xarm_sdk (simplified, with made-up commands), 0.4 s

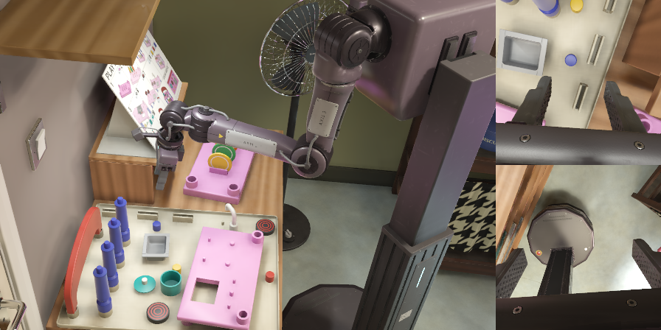R 410 -170 1220, 0 0 -100, 0 -100 0, 110. L 361 538 949, 8 20 -98, 93 -37 0, 54. Base. Camera -754 1027 1995, 64 -45 -63, -53 -85 7
right.set_servo_cartesian([410.0, -169.7, 1220.0, 180.0, 0.1, 0.0])
right.set_gripper_position(850)
left.set_servo_cartesian([361.1, 537.5, 949.3, 179.9, -12.6, 68.5])
left.set_gripper_position(421)
base.move(0.0, 0.0, 0.0)

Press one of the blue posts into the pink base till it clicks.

right.set_servo_cartesian([410.1, -169.1, 1220.1, 180.0, 0.1, 0.0])
left.set_servo_cartesian([344.6, 622.2, 965.8, 179.9, -16.5, 75.2])
